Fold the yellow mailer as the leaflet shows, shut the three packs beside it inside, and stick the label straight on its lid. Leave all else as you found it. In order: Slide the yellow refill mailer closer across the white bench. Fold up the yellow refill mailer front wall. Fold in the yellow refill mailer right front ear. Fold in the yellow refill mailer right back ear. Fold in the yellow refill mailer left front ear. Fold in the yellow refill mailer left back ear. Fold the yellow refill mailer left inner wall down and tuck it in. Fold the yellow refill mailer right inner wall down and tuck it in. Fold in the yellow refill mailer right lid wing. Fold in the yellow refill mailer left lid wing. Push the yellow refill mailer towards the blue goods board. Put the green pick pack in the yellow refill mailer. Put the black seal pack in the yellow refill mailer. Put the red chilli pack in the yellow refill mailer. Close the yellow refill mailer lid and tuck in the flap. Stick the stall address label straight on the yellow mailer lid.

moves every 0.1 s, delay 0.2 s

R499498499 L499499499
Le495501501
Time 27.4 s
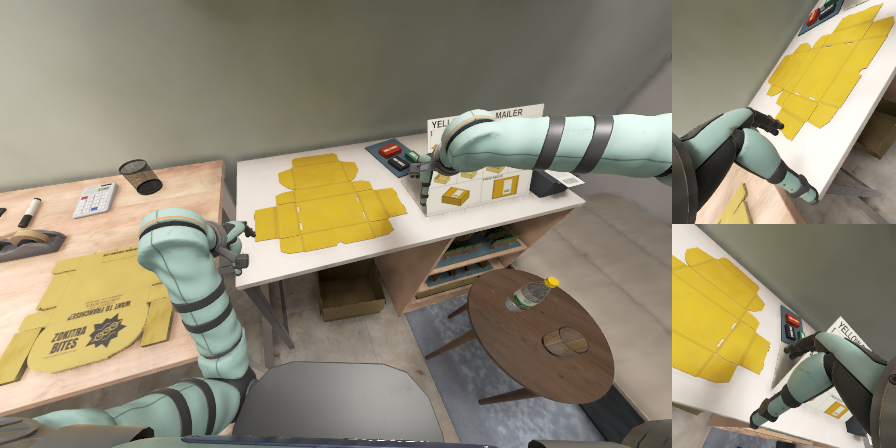C550 R550588358500600500502500600080t513490603i518589604m503590605e609527292 L449604323500600500498500400081t513510603i518411604m503410605e453620260 E501547

Le490501501
hold
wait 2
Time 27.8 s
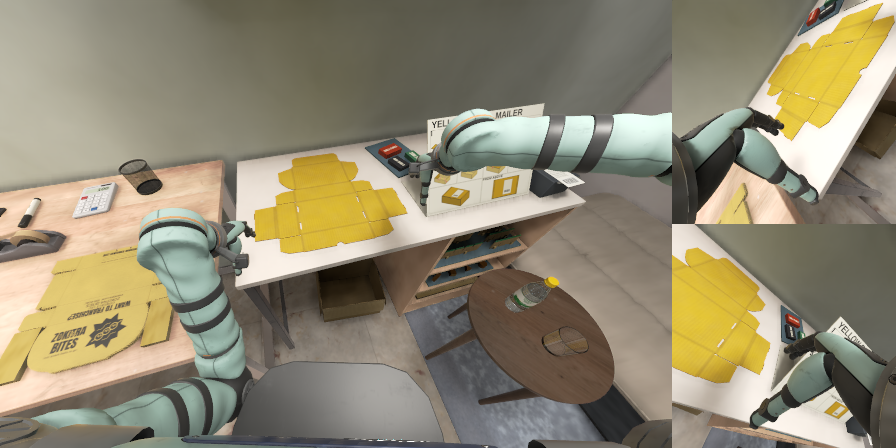C550 R550588358500600500502500600080t513490603i518589604m503590605e609527292 L448604323500600500498500400081t513510603i518411604m503410605e451620260 E501547

L500498499 B501498503
B503489514
B506477531
B510465547
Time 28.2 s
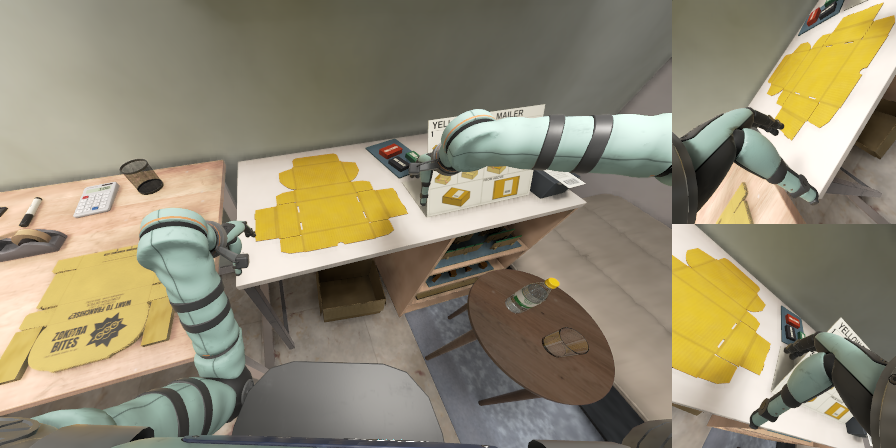C550 R551588359500600500503500600080t513490603i518589604m503590605e610527292 L449604323500600500498500400081t513510603i518411604m503410605e451620261 E501547

B513457558
B514453562
R502500500 B514454561
B512460553
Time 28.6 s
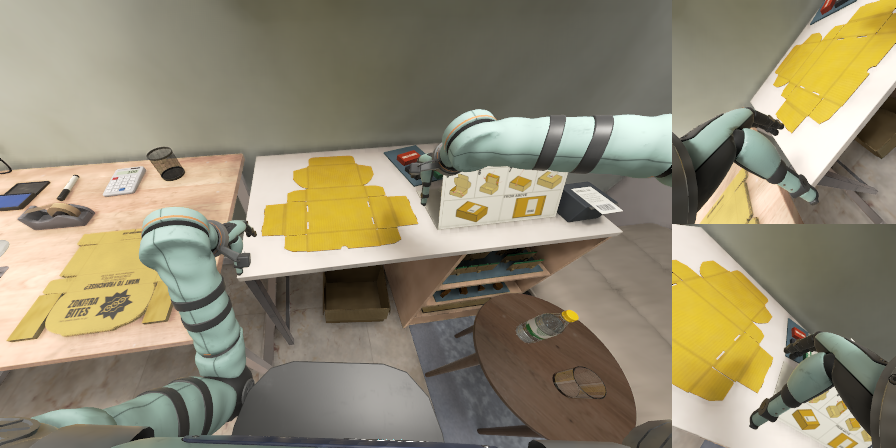C550 R551588359500600500503500600080t513490603i518589604m503590605e609527289 L449604323500600500498500400081t513510603i518411604m503410605e449620262 E501547

B509470540
B505483523
hold
hold
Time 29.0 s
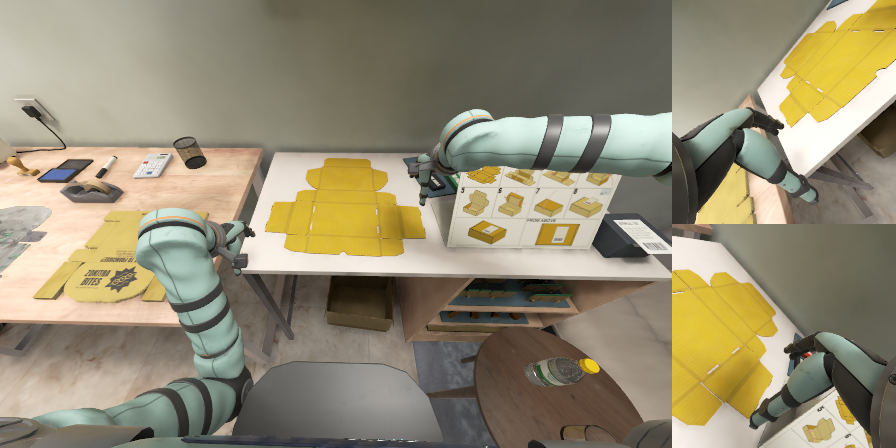C550 R549589358499600500503500600080t513490603i518589604m503590605e606527291 L447604323499600500498500400081t513510603i518411604m503410605e448620260 E501547

hold
hold
hold
hold
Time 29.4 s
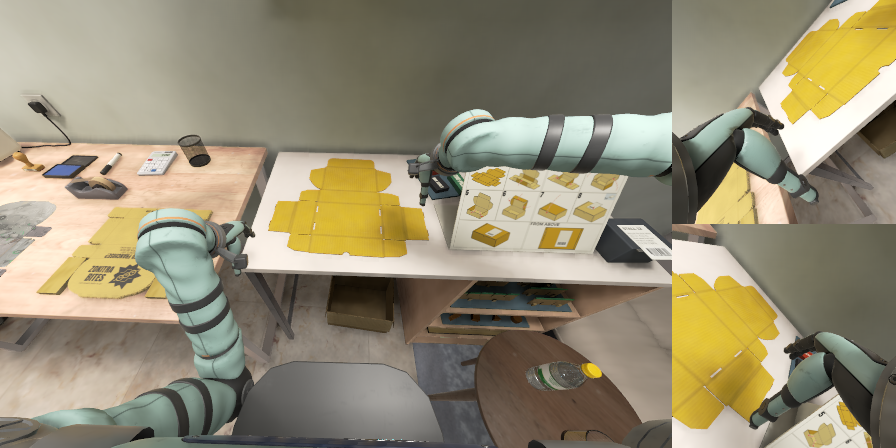C550 R550588358500600500502500600080t513490603i518589604m503590605e610527293 L449604323500600500498500400081t513510603i518411604m503410605e452620260 E501547

hold
hold
hold
R504519510498500500500 L502505520499501500500e465499513
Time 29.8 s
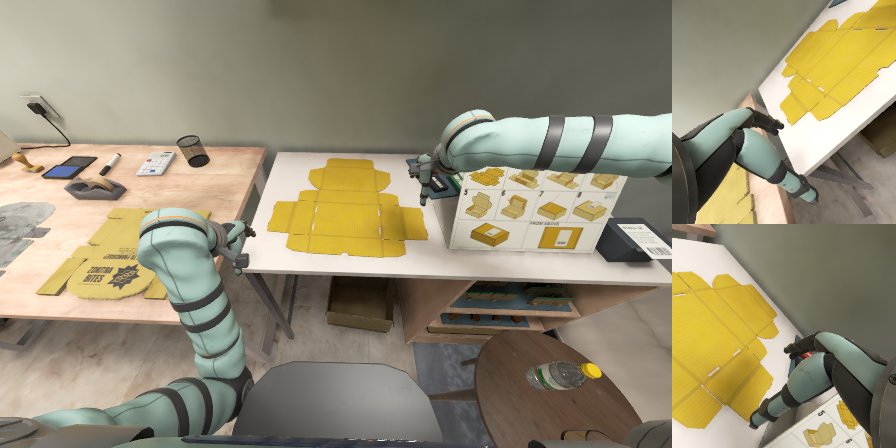C550 R550589358500600500502500600080t513490603i518589604m503590605e609527292 L448604323500600500498500400081t513510603i518411604m503410605e450620260 E501547

R510541523496499500500 L507512543498503500500e433493527
R512553530495499500500 L508516555497503500500e432483535
R512556532495499500500 L507517559497503499500e457478536
R513554530495499500500 L508517561497503499500e480477536
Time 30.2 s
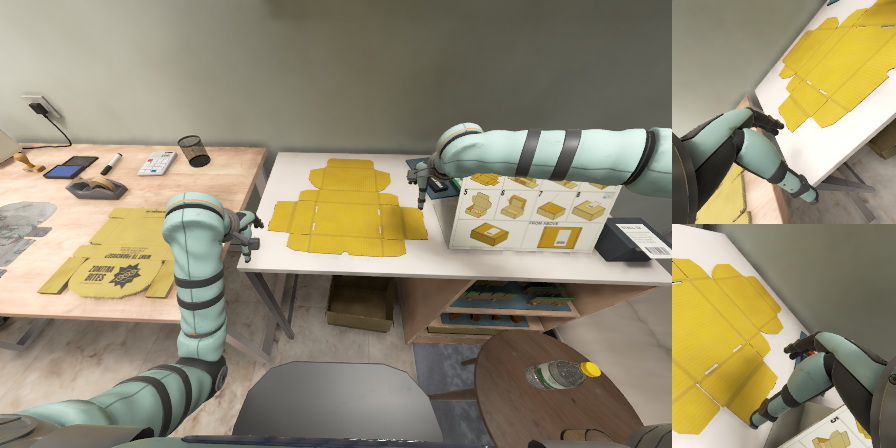C550 R553600365500600495502505600080t513490603i518589604m503590605e607532296 L451608335499600497495497400081t513510603i518411604m503410605e437619267 E501547

R512546524496499500500 L510517561498504500500
R508527512 L510516559499504500500
L508515558499503500500
L508514554499503500500
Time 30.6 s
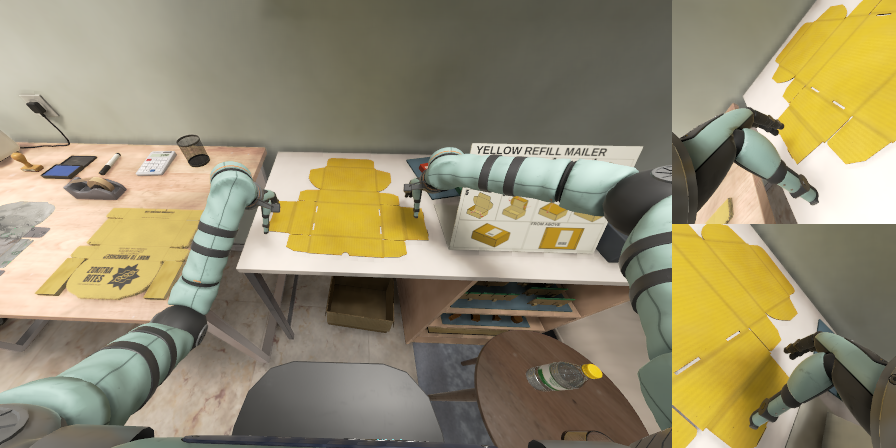C550 R559622376500599487501513599080t513490603i518589604m503590605e600547301 L455616361498600491490490401081t513510603i518411604m503410605e426609282 E501547

R499498499 L507513547499503500500
L504507529
hold
hold
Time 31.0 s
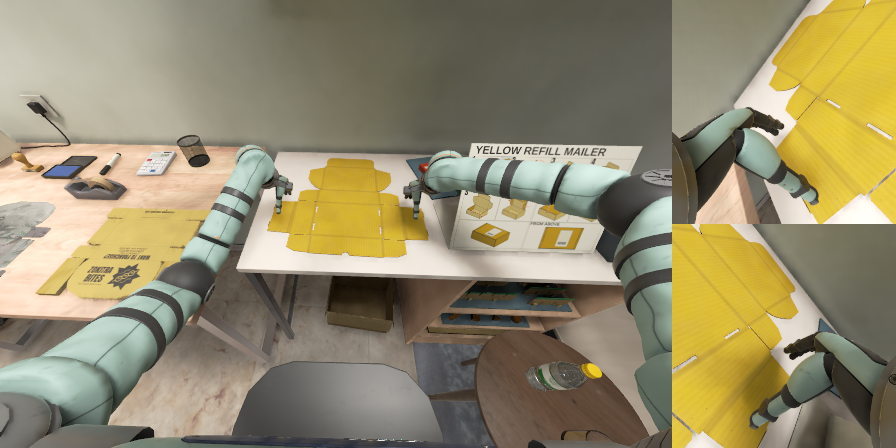C550 R559623377500599488501512599080t513490603i518589604m503590605e599548302 L458623383498599486486486402081t513510603i518411604m503410605e430595298 E501547

hold
L499498499
hold
R499498499
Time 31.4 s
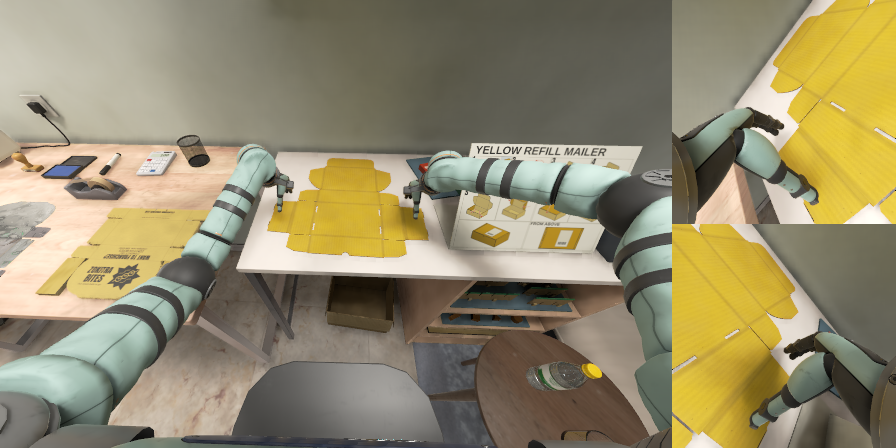C550 R559623377500599488501512599080t513490603i518589604m503590605e599548302 L458623384498599488486488402081t513510603i518411604m503410605e431594299 E501547

hold
R500497498
hold
hold
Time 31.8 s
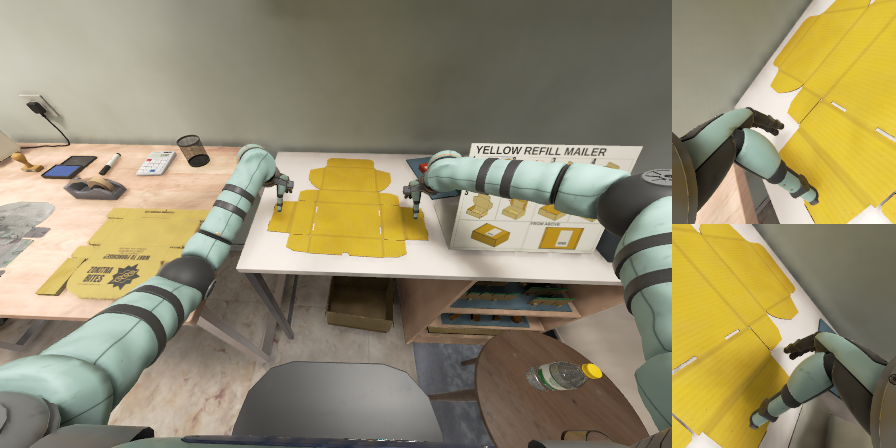C550 R559623376500599488501512599080t513490603i518589604m503590605e599548302 L458623384498599488486488402081t513510603i518411604m503410605e431593299 E501547

hold
R499499499e501515498
Re504529495
Re503534493
Re500536493
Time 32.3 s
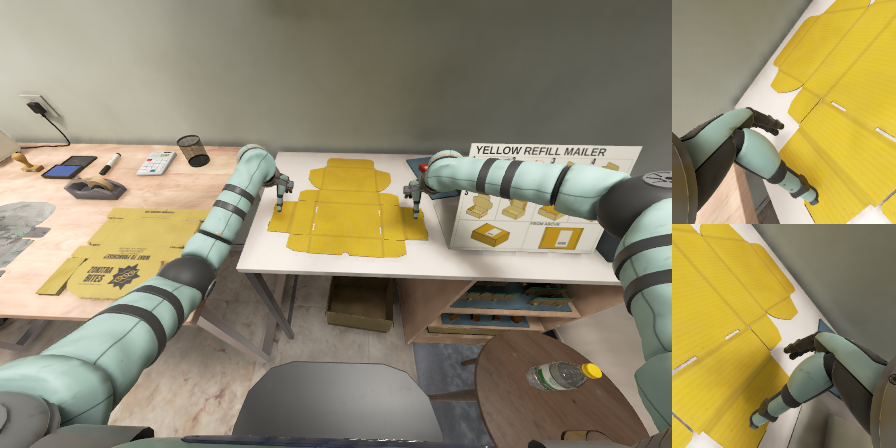C550 R559623376500599488500512599080t513490603i518589604m503590605e600551301 L458623384498599488486488402081t513510603i518411604m503410605e431593299 E501547

Re497536493
Re493538493
Re490537493
R499498499e486536493
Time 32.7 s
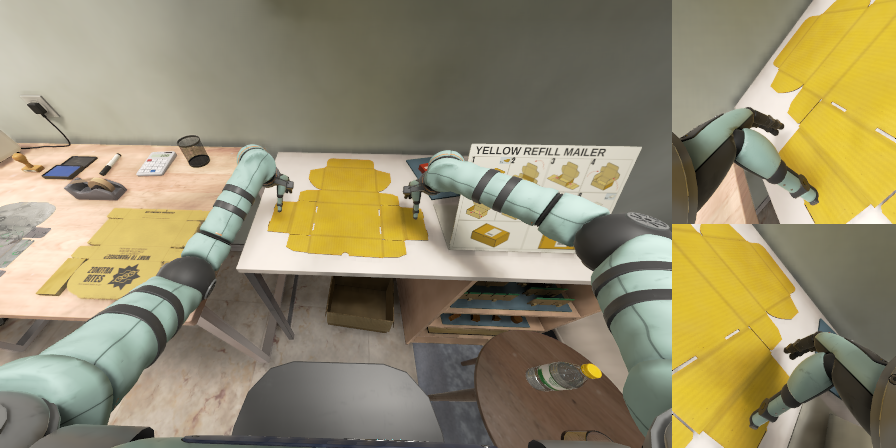C550 R559623376500599488500512599080t513490603i518589604m503590605e601565298 L458623384498599488486488402081t513510603i518411604m503410605e431594299 E501547

Re482535493
Re477534494
R500498499e473532494
Re475525496
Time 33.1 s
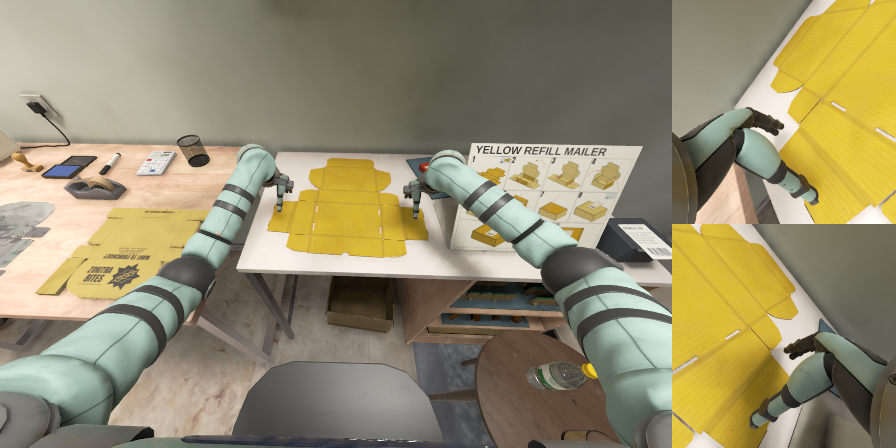C550 R559622376500599488500512599080t513490603i518589604m503590605e596581294 L458623384498599488486488402081t513510603i518411604m503410605e431593299 E501547

hold
R499499499500500499500
R500498499
hold
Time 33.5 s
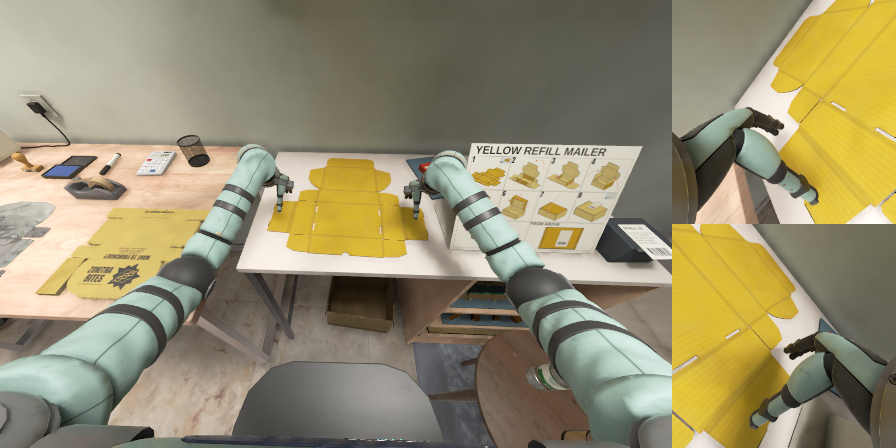C550 R559623376500599488501512599080t513490603i518589604m503590605e588591292 L458623384498599488486488402081t513510603i518411604m503410605e431593299 E501547

L500499499
R501510507 L501510506
R503526518 L503526515
R503529517 L502528515
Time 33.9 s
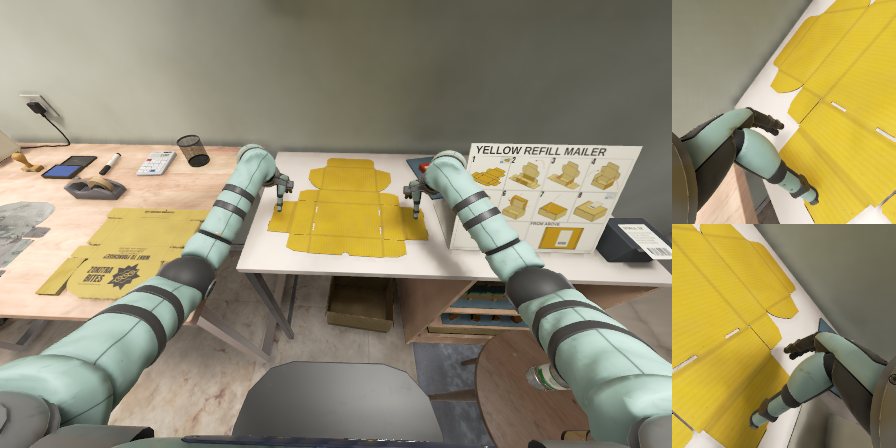C550 R559623376500599488501512599080t513490603i518589604m503590605e588591292 L458623384498599488486488402081t513510603i518411604m503410605e431593299 E501547

R501522509 L501522507
R500515501 L500514500
R500510498 L500509497
R500505496 L499505495
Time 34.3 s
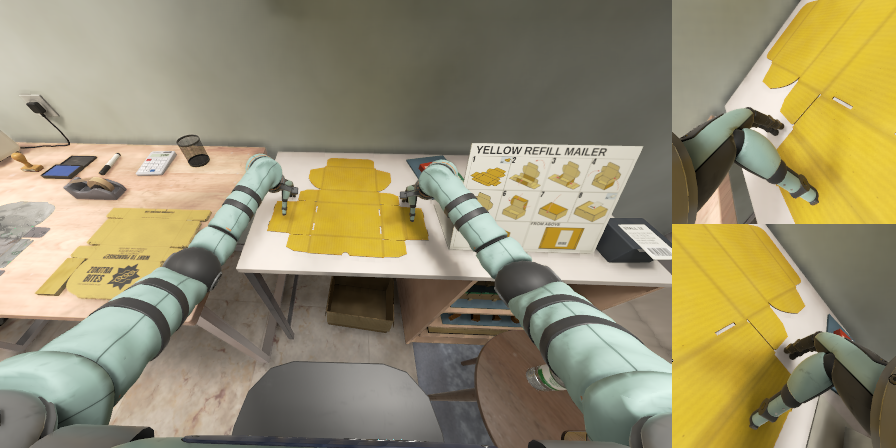C550 R560634382500599487501513599080t513490603i518589604m503590605e583590294 L459634390498599487486487402081t513510603i518411604m503410605e434590301 E501547

R499503493 L499503493
R498502489 L498503488499499500500
R496502484499499500500m500495501 L495502481m500505502
R494501477499498500500 L492502473499499500500m500507502
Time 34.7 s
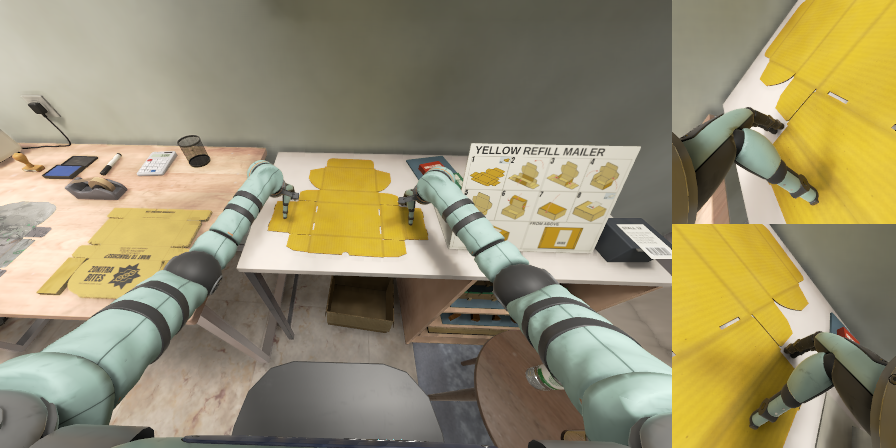C550 R560637382500599489501511599080t513490603i518589604m503594604e583592294 L459637389498599489486489402081t513510603i518411604m503406604e434592301 E501547

R492501473m501492502 L491502468498498500500m500508502
R491501471498499500500 L491502466m500509502
R491501472498498501500m501493502 L491502466498499500500m500509502
R492501475m501493502 L491502469498498500500i500502501m500509502
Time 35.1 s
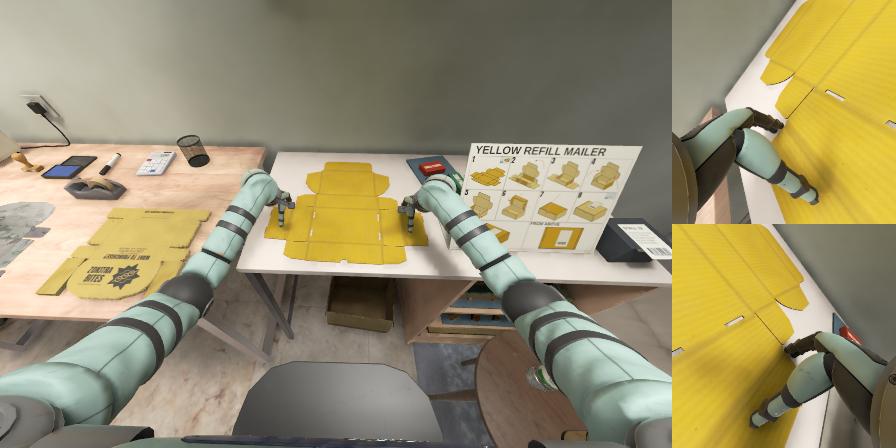C550 R557637374501599490499510599080t513490603i518590604m503593604e587597287 L457637379499600490488490401081t513510603i518410604m503406604e429601292 E501547

R493502477498499500500 L492502473m500508502
R496502484i500498501m501494502 L494502482
L497502491
Rm500493502 Lm500507501
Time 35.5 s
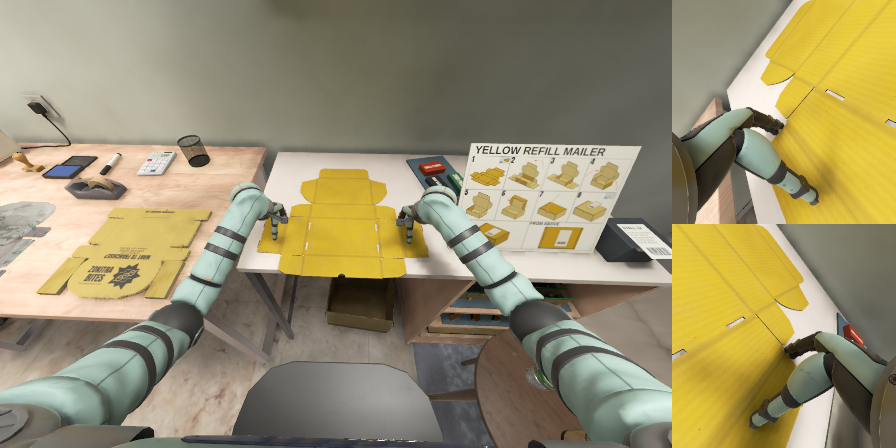C550 R554637364501600490497510599080t513490603i518590604m503591605e590602280 L454637367499600490489490401081t513510603i518410604m504410605e424609282 E501547

hold
hold
B494500500
B480500499
